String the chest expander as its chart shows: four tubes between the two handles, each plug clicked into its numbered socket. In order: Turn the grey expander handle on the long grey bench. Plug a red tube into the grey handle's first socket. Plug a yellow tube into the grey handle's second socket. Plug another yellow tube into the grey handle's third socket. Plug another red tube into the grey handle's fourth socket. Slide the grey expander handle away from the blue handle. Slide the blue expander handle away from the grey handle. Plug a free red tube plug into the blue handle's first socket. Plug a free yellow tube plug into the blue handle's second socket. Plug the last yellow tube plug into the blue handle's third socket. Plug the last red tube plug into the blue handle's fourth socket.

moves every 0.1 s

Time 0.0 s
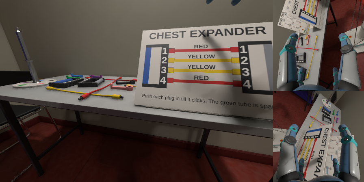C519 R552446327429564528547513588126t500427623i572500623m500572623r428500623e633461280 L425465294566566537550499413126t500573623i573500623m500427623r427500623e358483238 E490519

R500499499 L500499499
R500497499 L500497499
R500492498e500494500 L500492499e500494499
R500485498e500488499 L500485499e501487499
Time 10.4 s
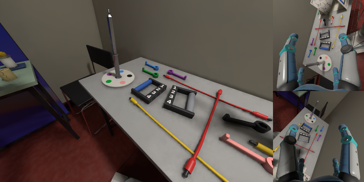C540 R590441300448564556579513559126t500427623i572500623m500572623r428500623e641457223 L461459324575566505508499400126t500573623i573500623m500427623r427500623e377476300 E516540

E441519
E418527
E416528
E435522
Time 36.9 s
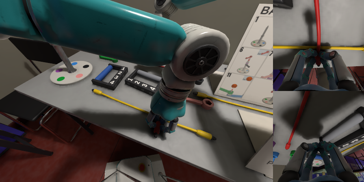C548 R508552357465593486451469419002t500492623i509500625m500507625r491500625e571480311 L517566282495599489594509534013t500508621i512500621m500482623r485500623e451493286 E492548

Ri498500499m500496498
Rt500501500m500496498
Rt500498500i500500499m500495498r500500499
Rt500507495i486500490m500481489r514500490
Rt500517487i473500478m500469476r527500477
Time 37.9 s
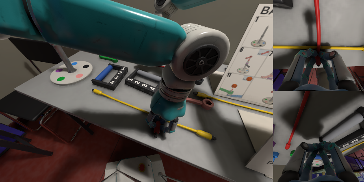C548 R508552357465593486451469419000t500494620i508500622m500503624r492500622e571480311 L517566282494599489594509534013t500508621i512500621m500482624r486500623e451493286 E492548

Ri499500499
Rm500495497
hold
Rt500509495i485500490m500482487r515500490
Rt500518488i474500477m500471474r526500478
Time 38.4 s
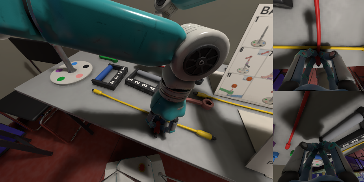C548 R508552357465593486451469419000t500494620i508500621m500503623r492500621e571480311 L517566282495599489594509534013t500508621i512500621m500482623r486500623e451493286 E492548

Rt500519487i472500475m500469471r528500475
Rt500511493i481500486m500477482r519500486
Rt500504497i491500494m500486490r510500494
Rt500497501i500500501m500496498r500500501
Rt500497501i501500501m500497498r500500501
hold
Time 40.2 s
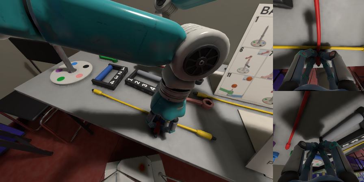C548 R508552357465593486451469419000t500491620i509500620m500503621r491500621e571480311 L517566282494599489594509534012t500508621i512500621m500482623r486500622e451493286 E492548

Rt500521485i471500473m500470470r529500473 L500495499
Rt500514491i479500483m500477480r522500483 L500488499500499500500
Rt500507496i487500492m500485489r513500492 L500473499501494499500
Rt500501500i496500499m500494497r504500499 L498455499503487498500
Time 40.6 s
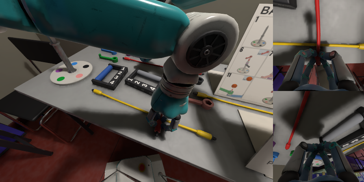C548 R508552357465593486451469419000t500494619i507500619m500502621r493500619e571480311 L517560282495599489592508538012t500508621i512500621m500482624r486500623e450490287 E492548

Rt500496502i501500502m500500501r499500502 L496442499504481496500
Rm500499500 L493435499505476493500
Rm500499499r501500500 L490432499505473490500
Rt500504498i493500496m500493495r507500496 L488431498504472488500
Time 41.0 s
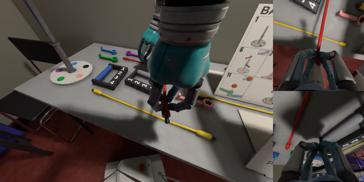C548 R508552357465593486451469419000t500491621i510500621m500504622r490500622e571480311 L515538283506600496578498562012t500508621i512500621m500482624r486500623e439480293 E492548

Rt500514491i480500485m500480483r520500484 L487431498502472488500
Rt500522484i471500472m500471470r529500472 L487430499500472489500
Rt500518488i475500477m500474475r526500477 L488431499498473491500
Rt500511494i483500488m500482486r517500488 L490432499496473494500
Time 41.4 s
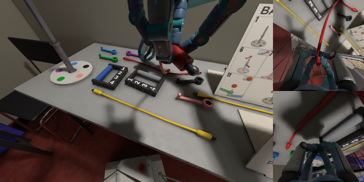C548 R508552357465593486451469419000t500495619i507500618m500503620r493500618e571480311 L510504283524597506540485590012t500508621i512500621m500482624r486500622e429469295 E492548

Rt500504498i491500496m500491494r509500496 L493435499496473496500
Rt500497501i500500501m500500501r500500501 L495440498496473497500
Rt500497501i501500501m500501500r499500501 L496446499496473497500e498455498
L496452501496473497500e497453495
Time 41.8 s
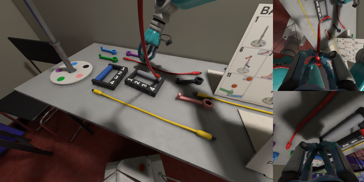C548 R508552357465593486451469419000t500492620i509500620m500505622r491500621e571480311 L507479283525596511500489599012t500508621i512500621m500482624r486500622e428452295 E492548

Ri499500500 L495457504497473496500
Rt500509495i486500491m500487490r514500491 L493463505497473496500
Rt500518488i475500479m500475478r525500479 L490469507497473496500
Rt500521485i471500473m500471472r529500473 L488476508497473496500e486475492
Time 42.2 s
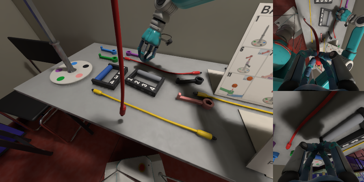C548 R508552357465593486451469419000t500494619i507500619m500504620r493500619e571480312 L504463286525595517460494592012t500507621i513500621m500482624r486500622e426438293 E492548

Rt500514491i479500483m500478482r521500483 L486482510497473496500e481474490
Rt500507496i487500492m500487491r513500492 L483488510497473496500
Rt500501500i496500499m500495498r504500499 L480494509496474496500
Rt500497502i501500502m500501502r499500502 L477497508496474495500
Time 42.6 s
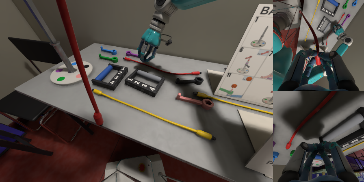C548 R508552357465593486451469419000t500494620i508500619m500504620r492500619e571480312 L496458291523595522427502568012t500507620i513500621m500482624r486500622e418431289 E492548

Rt500497501m500501501 L475498506496474495500
L474498503495473496500
Rt500504498i493500496m500493496r507500496 L475499500494473496500
Rt500514491i480500485m500480484r520500485 L477499497494474495500
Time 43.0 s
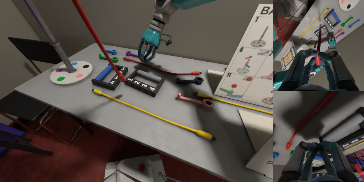C548 R508552357465593486451469419001t500492621i509500621m500506621r491500621e571480311 L485458293520595524407511534012t500507620i513500621m500482624r486500622e408431286 E492548

Rt500521484i471500472m500471471r529500472 L479499495494475494500
Rt500515490i478500482m500478481r522500482 L480499494493474494500
Rt500507495i487500491m500487490r513500491 L483498494493476494500
Rt500501500i496500499m500496498r504500499 L487498494493479494500
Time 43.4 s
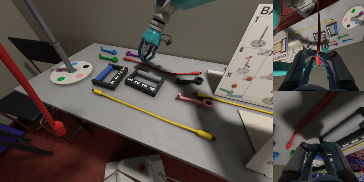C548 R508552357465593486451469419000t500495619i507500618m500504620r493500618e571480311 L477458291519595523402521496012t500507620i513500622m500482624r486500622e399431282 E492548

Rt500497501i501500502m500501501r499500502 L489500495494483495500
L492504495495488496500
L495510496496492496500
L497518498497496497500
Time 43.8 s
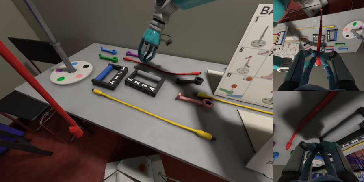C548 R508552357465593486451469419002t500491621i509500621m500507621r491500621e571480312 L473460289522596520407526475012t500507620i513500622m500482624r486500622e394433280 E492548

Rt500509495i486500491m500486491r514500491 L498528499498499498500
Rt500518488i475500479m500475478r525500479 L500537500e490520501
Rt500521484i471500472m500471471r529500472 L500546500e493529504
Rt500514490i479500482m500478481r521500482 L500554500e496541507
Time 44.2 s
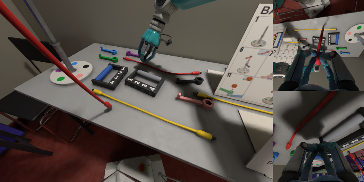C548 R508552357465593486451469419000t500495619i506500619m500504619r494500619e571480312 L473476289523596518408528474012t500507620i513500622m500482624r486500622e391442281 E492548

Rt500507496i487500492m500487491r513500492 L500561500500500501500e499542506
Rt500501500i496500499m500496498r504500499 L500564499500500503500
Rt500497502i501500502m500501502r499500502 L501564499500500504500
Rm500500501 L501564500499500505500
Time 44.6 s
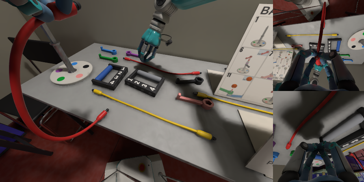C548 R508552357465593486451469419000t500494620i508500620m500506620r492500620e571480311 L473500289521596518407525474012t500507620i513500622m500482624r486500622e391460284 E492548

L500564500498500506500
L500564500497500506500
R500503500t500509494i486500490m500486490r514500490 L502562503497500505500
R500512501500499500500t500518487i475500478m500474477r525500478 L504559508497500504500
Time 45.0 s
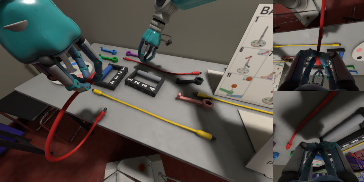C548 R508553358465593486451469419000t500492621i508500620m500506621r492500621e571481311 L473532290512598513405515473012t500507620i513500622m500482624r487500622e395477284 E492548

R499519501500498500500t500519486i473500476m500473475r527500476 L508550519497500504500
R499520501t500511493i483500487m500482486r518500487 L514538533497501503500t500481486
R499518500501499500500t500504497i491500495m500491494r509500495 L517528540497501502500
R500516499t500497501i500500501m500500501r500500501 L517522540498500501500
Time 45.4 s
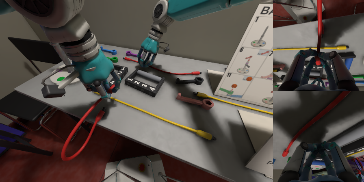C548 R508562358465593485452469418000t500494620i507500619m500505620r493500619e565486309 L478551302508599508404509473012t500507620i513500622m500482624r486500622e404486286 E492548

R500510499t500497501i501500501m500500501r499500501 L514519534
R500504499i500500501r500500501 L511517525500500500500
L507517516
Rt500509495i486500491m500486490r514500491 L503517508
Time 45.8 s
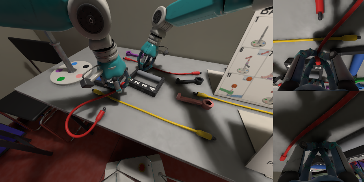C548 R508565358465593485453469418003t500491621i509500621m500507622r491500621e562488308 L483559313507600506404508473012t500507620i513500622m500481624r486500622e413489287 E492548

Rt500518488i475500479m500474478r525500479 L501515502
Rt500521485i471500473m500471471r529500473 L500510500
Rt500514490i479500483m500478481r521500483 L500505499
Rt500508495i487500491m500486490r513500491
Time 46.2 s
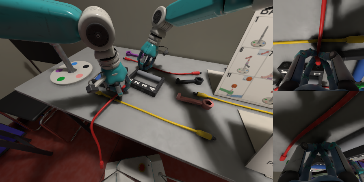C548 R508565358465593485453469418000t500495619i506500618m500505619r494500618e562488308 L483564314507600506404509473012t500507620i513500622m500481624r486500622e414492286 E492548

Rt500501500i496500499m500495498r504500499
Rt500497502i501500502m500500502r499500502
Rm500500501
Rt500499500
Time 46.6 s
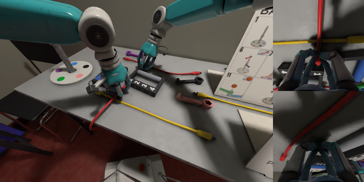C548 R508565358465593485453469418003t500491621i509500621m500507622r491500621e562488308 L483565314507600507404509473012t500507620i513500622m500481624r486500622e414492286 E492548

hold
Rt500508495i487500492m500486491r513500492
Rt500517488i476500480m500475478r524500480
Rt500520485i473500475m500472473r527500475
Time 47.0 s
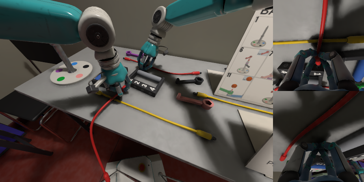C548 R508565358465593485453469418000t500494620i506500620m500506621r494500620e562488308 L483565314507600507404509473012t500507620i513500622m500481624r486500622e414492286 E492548

Rt500512492i482500486m500480484r519500486
Rt500505497i491500494m500489493r510500494
Rt500499501i500500501m500498500r500500501
Rt500497501i501500501m500499501r499500501
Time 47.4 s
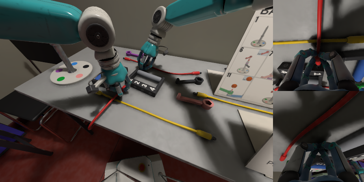C548 R508565358465593485453469418000t500493620i506500619m500506620r494500619e562488308 L483565314507600507404509473012t500507620i513500622m500481624r486500622e414492286 E492548

Ri500500501
hold
Rt500504498i494500497m500493496r506500497
Rt500514492i481500486m500480484r519500486
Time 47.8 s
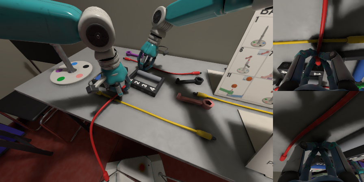C548 R508565358465593485453469418003t500491621i508500621m500507622r492500621e562488308 L483565314507600507404509473012t500507620i513500622m500481624r486500622e414492286 E492548

Rt500521485i472500474m500470471r528500474
Rt500516489i477500481m500475479r523500481
Rt500509494i486500490m500484488r514500490
Rt500502499i495500498m500493497r505500498
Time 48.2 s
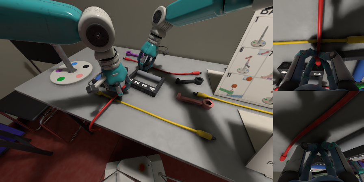C548 R508565358465593485453469418000t500494620i506500619m500505620r494500619e562488308 L483565314507600507404509473012t500507620i513500622m500481624r486500622e414492286 E492548

Rt500497502i501500502m500500501r499500502
Rt500497501i501500501
Rt500499500
Ri499500499r502500499
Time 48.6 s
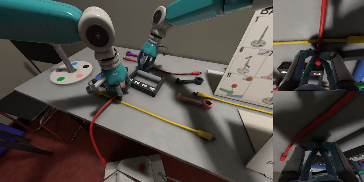C548 R508565358465593485453469418004t500491621i508500621m500508622r492500621e562488308 L483565314507600507404509473012t500507620i513500622m500481624r486500622e414492286 E492548

Rt500509495i487500492m500486490r513500491
Rt500518489i476500481m500474478r524500480
Rt500520486i473500476m500471473r527500475
Rt500512492i482500486m500480484r518500486
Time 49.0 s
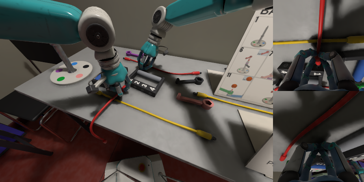C548 R508565358465593485453469418000t500494620i506500619m500505620r494500619e562488308 L483565314507600507404509473012t500507620i513500622m500481624r486500622e414492286 E492548

Rt500505497i490500494m500488493r510500494
Rt500498500i499500500m500498499r501500500
Rt500497501i501500502m500500501r499500502
Ri500500501m500499500r500500501
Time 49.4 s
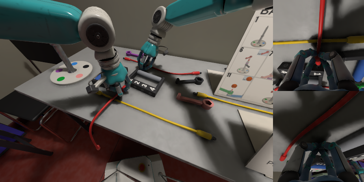C548 R508565358465593485453469418003t500491621i507500620m500507622r493500620e562488308 L483565314507600507404509473012t500507620i513500622m500481624r486500622e414492286 E492548

hold
Rt500504498i494500497m500493496r506500497
Rt500514492i481500486m500480485r519500486
Rt500521484i472500473m500470471r528500473
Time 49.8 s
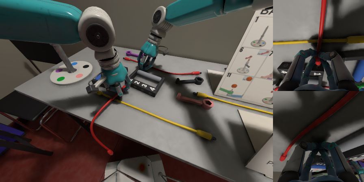C548 R508565358465593485453469418001t500492620i506500620m500507621r494500620e562488308 L483565314507600507404509473012t500507620i513500622m500481624r486500622e414492286 E492548

Rt500516488i478500480m500475478r523500480
Rt500509494i486500490m500484488r514500490
Rt500502499i495500498m500493497r505500498
Rt500497501i501500501m500499501r499500501
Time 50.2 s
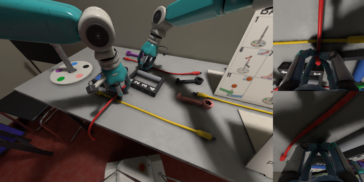C548 R508565358465593485453469418000t500493620i506500619m500507620r494500619e562488308 L483565314507600507404509473012t500507620i513500622m500481624r486500622e414492286 E492548

Ri501500501r499500501
hold
hold
Rt500509495i488500492m500486490r512500492
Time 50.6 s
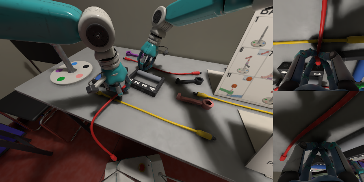C548 R508565358465593485453469418005t500490621i508500620m500508622r492500621e562488308 L483565314507600507404509473012t500507620i513500622m500481624r486500622e414492286 E492548

Rt500518489i476500481m500474478r524500481
Rt500520486i473500476m500471473r527500476
Rt500512492i482500486m500479484r518500486
Rt500505497i490500494m500488493r510500494
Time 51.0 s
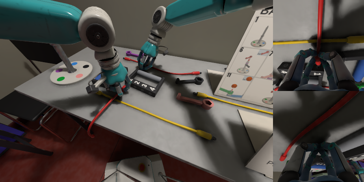C548 R508565358465593485453469418000t500494620i505500619m500506620r495500619e562488308 L483565314507600507404509473012t500507620i513500622m500481624r486500622e414492286 E492548

Rt500499500i499500500m500497499r501500500
Rt500498501i501500501m500499500r499500501
hold
Rm500497499
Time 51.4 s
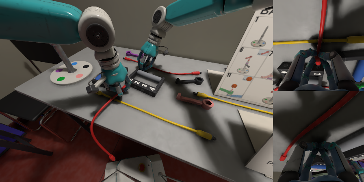C548 R508565358465593485453469418004t500491621i507500620m500508622r493500620e562488308 L483565314507600507404509473012t500507620i513500622m500481624r486500622e414492286 E492548

hold
Rt500506497i492500496m500489494r508500496
Rt500515490i480500485m500477482r520500485
Rt500516489i479500483m500476480r522500483
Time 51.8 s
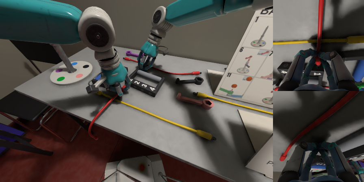C548 R508565358465593485453469418001t500492620i506500620m500507621r494500620e562488308 L483565314507600507404509473012t500507620i513500622m500481624r486500622e414492286 E492548

Rt500508495i488500492m500485490r512500492
Rt500500499i498500499m500495498r502500499
Rt500498501i501500501m500499500r499500501
hold
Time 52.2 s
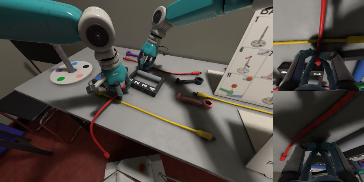C548 R508565358465593485453469418003t500491620i507500620m500508622r493500620e562488308 L483565314507600507404509473012t500507620i513500622m500481624r486500622e414492286 E492548

hold
hold
Rt500510493i486500490m500483488r514500490
Rt500519486i475500478m500472475r525500478
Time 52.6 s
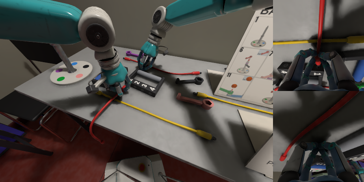C548 R508565358465593485453469418003t500491621i506500620m500507622r494500620e562488308 L483565314507600507404509473012t500507620i513500622m500481624r486500622e414492286 E492548

Ri475500478m500472475r525500478
Rt500511493i484500488m500480485r516500488
Rt500504498i492500496m500489494r508500496
Rt500497502i501500502m500499501r499500502
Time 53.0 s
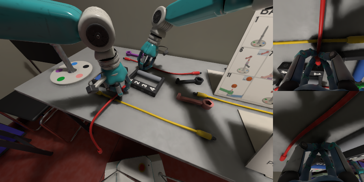C548 R508565358465593485453469418000t500493620i505500619m500506620r495500619e562488308 L483565314507600507404509473012t500507620i513500622m500481624r486500622e414492286 E492548

hold
Rm500497499
hold
Rt500510494i486500490m500482488r515500490
